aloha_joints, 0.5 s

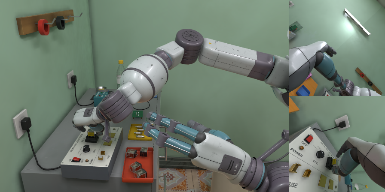R joints 142 11 -116 78 -125 89 -112, 937 -50 910, 8 -60 -80, 97 -13 19, 25, tips 21 26 153, 22 90 155, 8 55 92. L joints 44 28 22 143 40 -43 82, 630 297 1138, 66 -74 10, -66 -64 -39, 119, tips 21 13 152, 30 -130 154, 6 -130 154. Torso joints 278. Camera 657 797 1405, 7 -92 -37, -100 -8 -1
[0.759, 0.493, 0.381, 2.493, 0.696, -0.750, 1.423, 1.00, 0.021, 0.013, 0.152, 0.030, -0.130, 0.154, 0.006, -0.130, 0.154, 2.486, 0.188, -2.027, 1.357, -2.189, 1.554, -1.949, 0.21, 0.021, 0.026, 0.153, 0.022, 0.090, 0.155, 0.008, 0.055, 0.092, 0.278]

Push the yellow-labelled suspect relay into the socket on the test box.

[0.760, 0.493, 0.379, 2.493, 0.695, -0.750, 1.423, 1.00, 0.021, 0.013, 0.152, 0.030, -0.130, 0.154, 0.006, -0.130, 0.154, 2.575, 0.146, -1.968, 1.304, -2.113, 1.606, -2.043, 0.33, 0.021, 0.017, 0.153, 0.021, 0.099, 0.155, 0.008, 0.055, 0.093, 0.278]
